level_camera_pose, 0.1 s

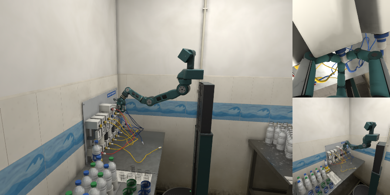R -260 530 1842, -9 98 15, 85 0 52, 9, tips 0 -9 135, 17 10 139, -8 4 135. Base. Camera 849, 0 20 98, 100 -1 0
R435633710491598515585500552009t500500500i500500500m500500500 B500500500

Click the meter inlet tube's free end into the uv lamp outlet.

R435632710491598515585500552018t500488502i500500497m490506501
